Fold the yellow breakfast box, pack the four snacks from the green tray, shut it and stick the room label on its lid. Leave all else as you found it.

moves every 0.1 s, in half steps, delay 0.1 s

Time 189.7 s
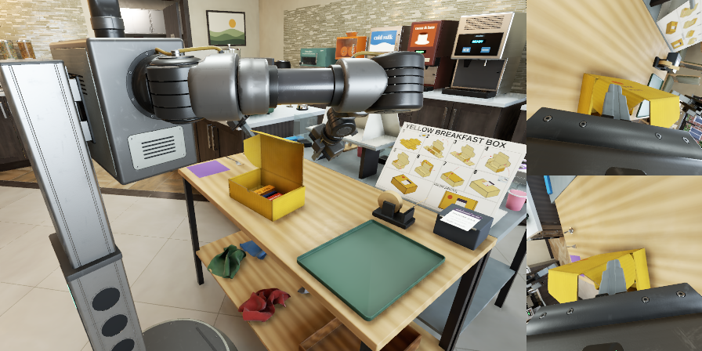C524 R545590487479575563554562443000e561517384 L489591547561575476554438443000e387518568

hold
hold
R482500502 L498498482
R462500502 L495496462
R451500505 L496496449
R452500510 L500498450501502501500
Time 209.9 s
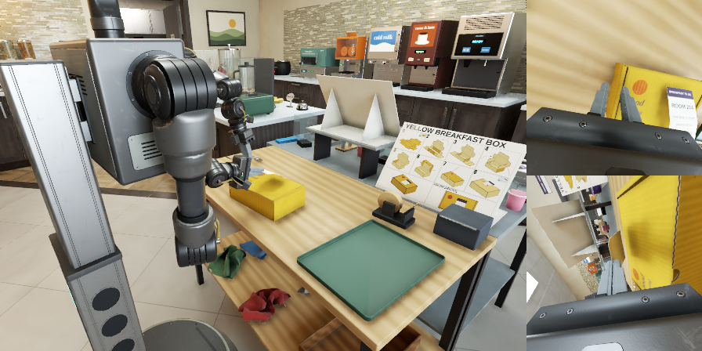C524 R498605494570526567481597482000e459611393 L483610537524597504567486427022e418512559

R498526496 L529502472503500503500
R496524496 L560504446506498506500
R497524494 L576504429507498507500e607496431
R497524494 L582502426507498507500e608500421
R496524493e505502489 L576504429507498507500e597504418
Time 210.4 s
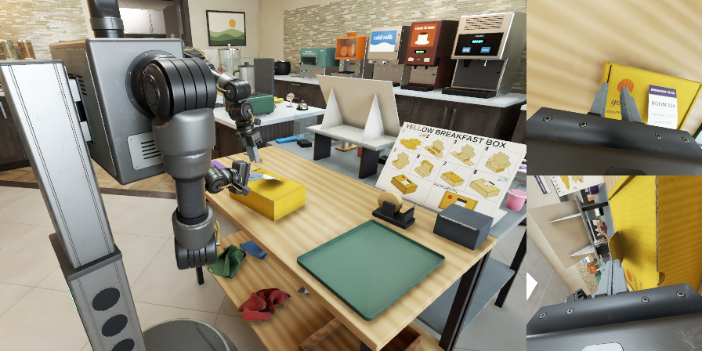C524 R498612494570526567481597482000e459611390 L494610527521597508568491428022e436512547

R493524496 L570508432507498507500
R494524497 L561518439506500506500
R497520497 L551524446506500506500
R497514497 L536536457
L525538468504500501500
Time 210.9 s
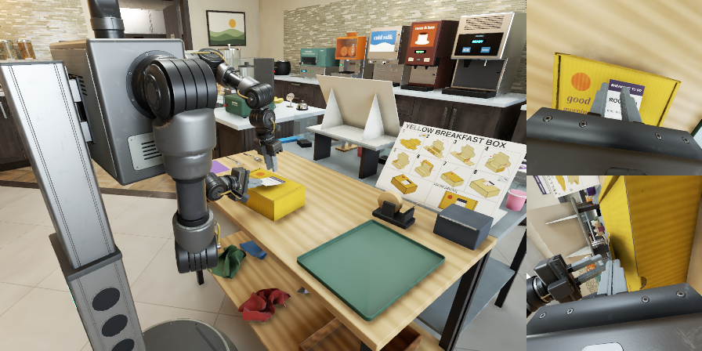C524 R497617493570526567481597482000e460611388 L510615511515598513569499428022e454518528

L512536484
R499500501 L504530493503500500500
L500518500
hold
hold
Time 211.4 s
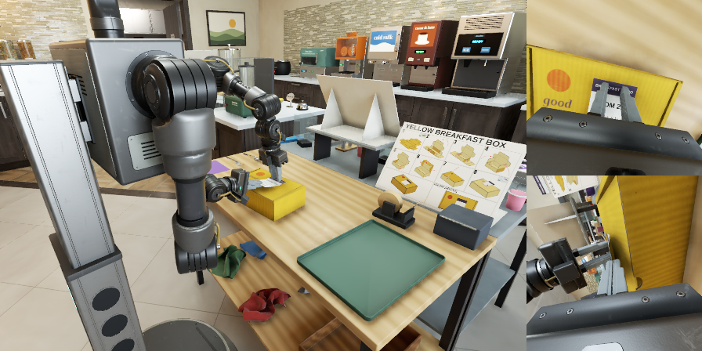C524 R496618493570526567481597482000e460611388 L512621508515598515569501428022e457522524

R501500499
hold
R501500499500500500513
hold
hold
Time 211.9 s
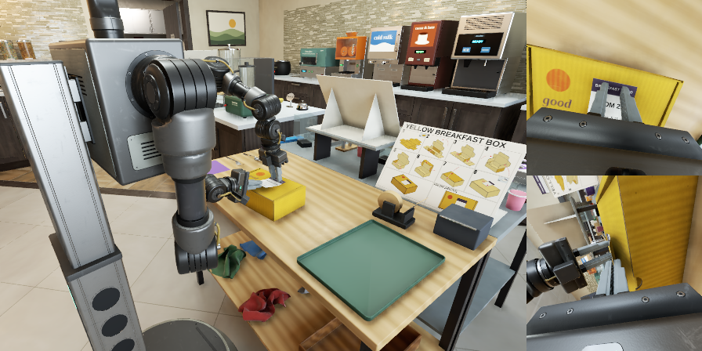C524 R496618493570525567482597482013e460611388 L512621508515598515569500428022e457522524

hold
R491500492
R478496479
R467496468499500501497
R462498464497500503500
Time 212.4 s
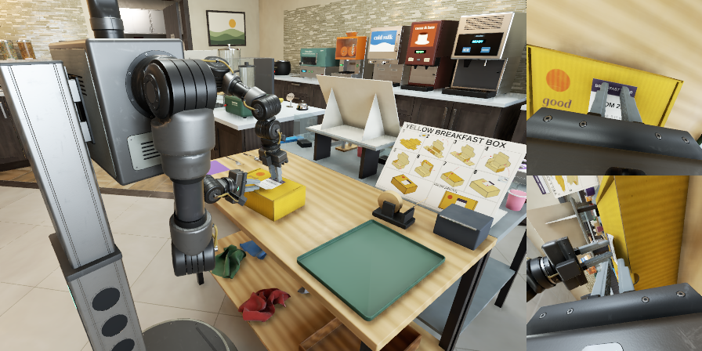C524 R493617489569526567481597482013e457611385 L512621508515598515569500428022e457522524

R458502460494500506495e452496466
R457504459493500507500e444492463
R465504467493500507500e447490469
R483502483
hold
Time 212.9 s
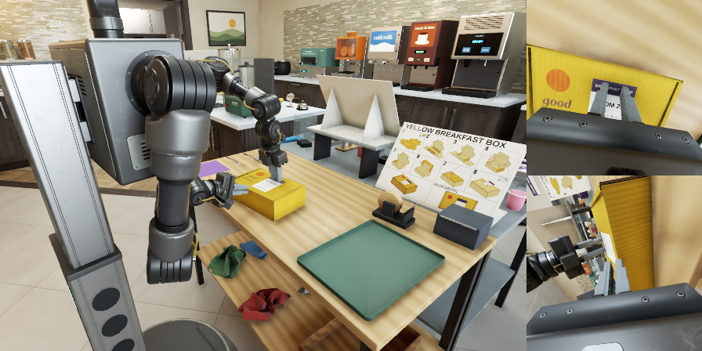C524 R483618480568533566476595477006e446610377 L512621508515598515569500428022e457522524

hold
hold
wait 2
R504502501
hold
hold
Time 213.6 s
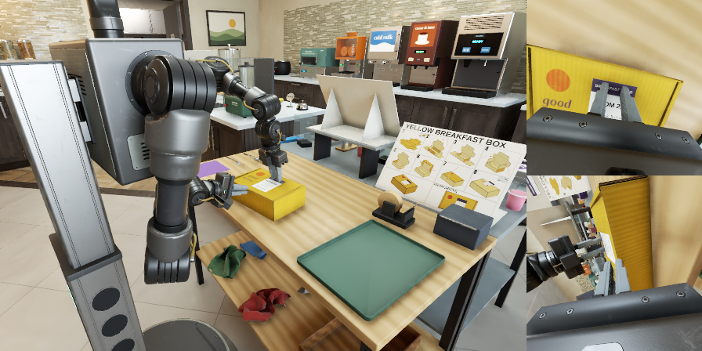C524 R484618481568532566477595478006e447610377 L512621508515598515569500428022e457522524

hold
R501518501494500506494
R503536503490500510500
R506542508489500512500
R510534512492500509500
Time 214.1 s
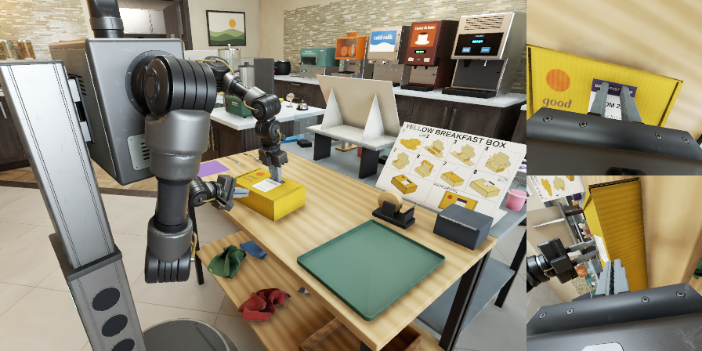C524 R485623481566539564472592473000e447610378 L512621508515598515569500428022e457522524

R514524514494500506500
R516516515 L499504499
R512508511 L490506490
L478506479
L470506471
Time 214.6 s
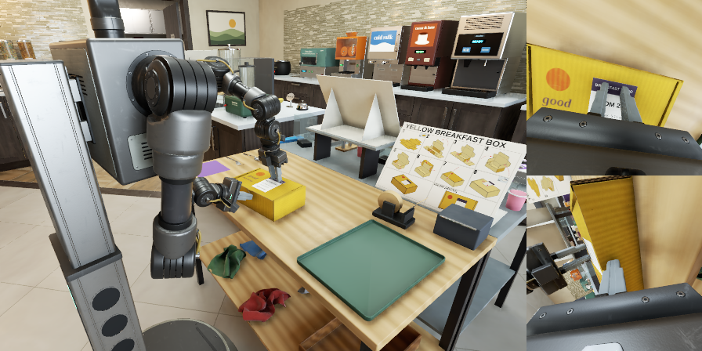C524 R487627484565542563469591471000e449610381 L511621506515598515570500428022e456522525

L467506468
L468506470
L470506471
L468506472
L467506471
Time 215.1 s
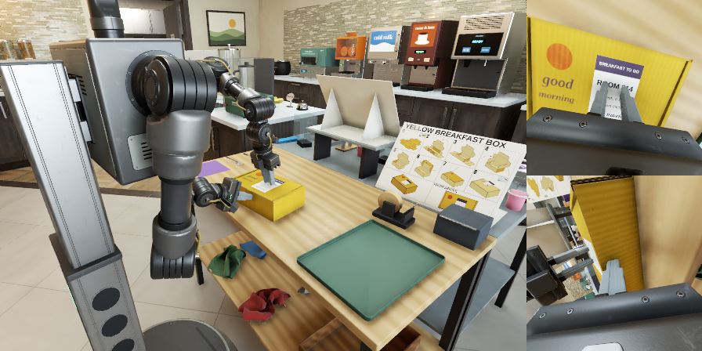C524 R487627484565542563470591471000e448610381 L503621499515598515570500428022e456522526

L468506470e501496499
L468504470e504500493
L468504470e504504493
L472504474e501504499
L481504482499500501500
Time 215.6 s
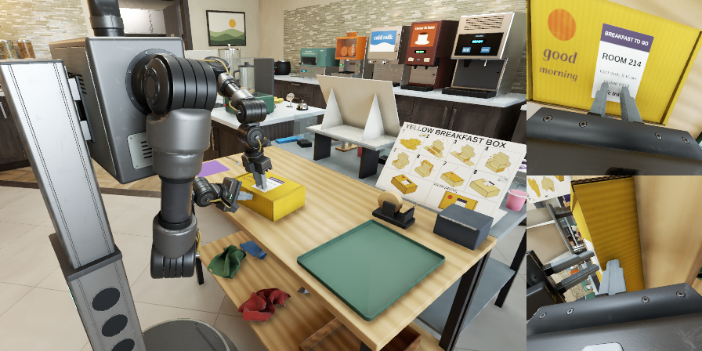C524 R487627484565542563470591471000e449610381 L496621493515598515570500428022e456522525

hold
hold
hold
hold
R488480478 L483470512
R478460454500500500517 L467440526499500501511
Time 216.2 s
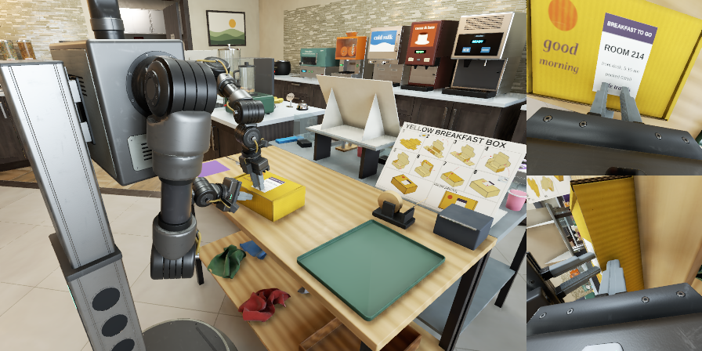C524 R487627484565542563470591471000e448611380 L495621491515598515570500428022e456521526

R494454439e469488446 L456426546
R525460439501500499535e489492442 L449440554500500500525
R555466439 L444454565
R568470440500500500535 L442464569501500501515
R571468440 L441464574
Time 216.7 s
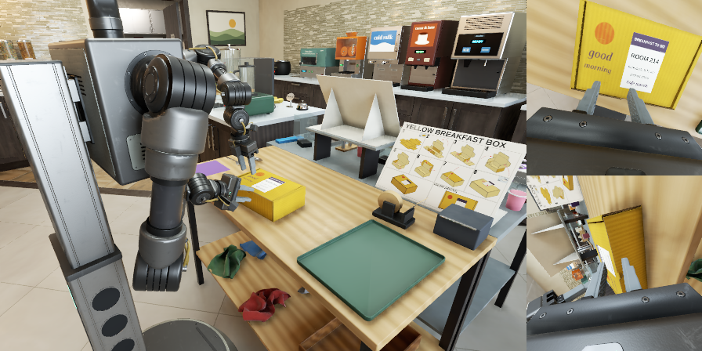C524 R490617470565542563470591471033e445609369 L484608502515598514570500428047e446511538

R566468442500500500524 L440466572500500500515e424462560
R566466439e555498453 L438466571e419464559
R569466439501500499522e562494452 L438466571500500500515
R569468442e567488450 L441466571
R565472446e565488455 L444470568
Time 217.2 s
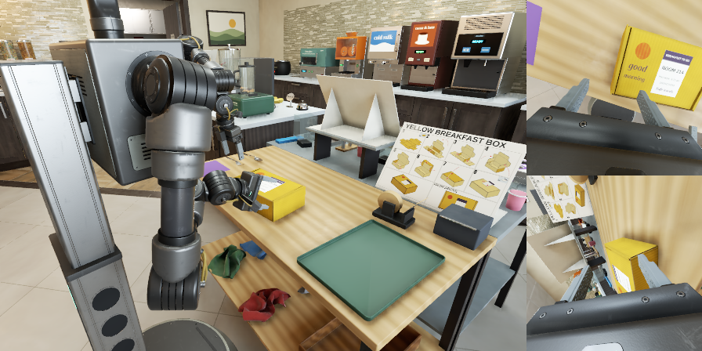C524 R507609455565542564470591471086e458609357 L468599520515598515570500428090e426502553

R543480464e545490471 L463478545
Re520494488
L499498501
hold
hold
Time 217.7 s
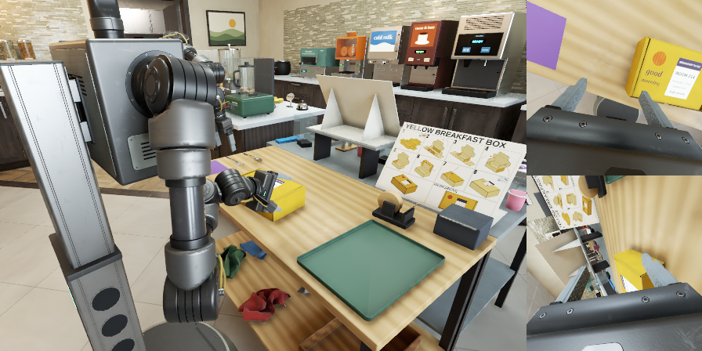C524 R516605448565542564470591471090e468607350 L461594529515598515570500428090e414499559

R500500500
hold
R499500499
hold
hold
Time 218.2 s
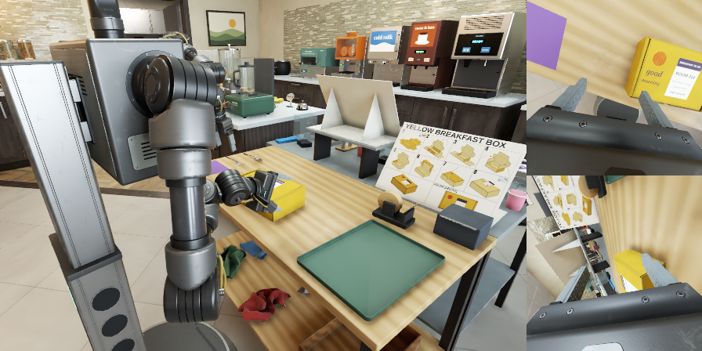C524 R516605448565542564470591471090e468607350 L461594529515598515570500428090e414499559

hold
hold
hold
hold
hold
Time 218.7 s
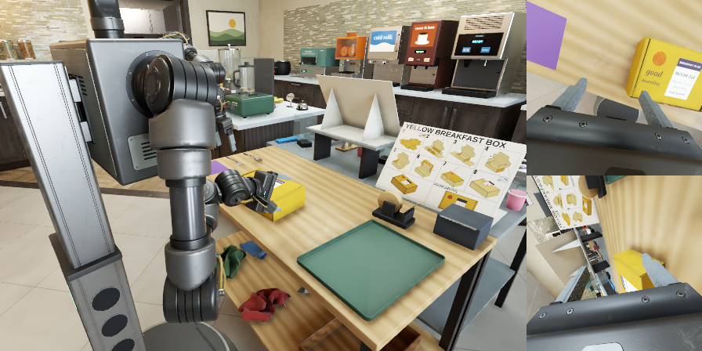C524 R516605448565542564470591471090e468607350 L461594529515598515570500428090e414499559

hold
hold
hold
hold
hold
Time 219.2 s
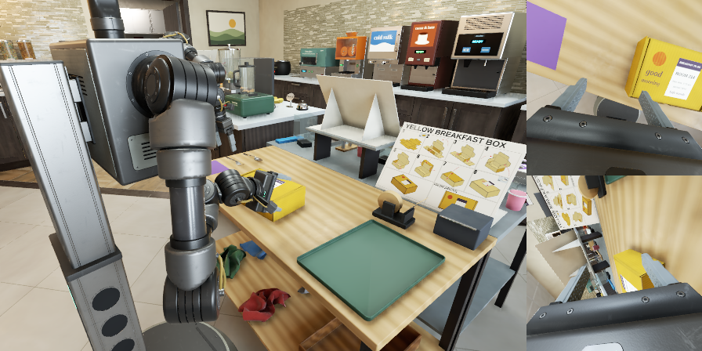C524 R516605448565542564470591471090e468607350 L461594529515598515570500428090e414499559

done
